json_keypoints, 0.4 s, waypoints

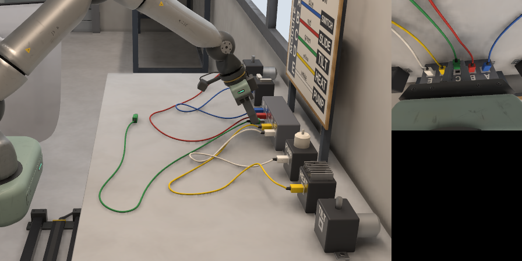R 697 240 50, 44 1 -90, 0 100 1, 16. Base. Camera 411 -1258 643, 8 92 -39, 100 -8 3
{"arm": {"points": [643.6, 239.1, 158.0, 696.9, 222.3, 50.3, 696.7, 258.2, 50.6]}, "base": [0.0, 0.0, 0.000]}

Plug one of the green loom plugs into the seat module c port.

{"arm": {"points": [658.2, 239.6, 158.1, 710.8, 230.8, 50.1, 710.7, 251.0, 50.3]}, "base": [0.0, 0.2, 0.000]}
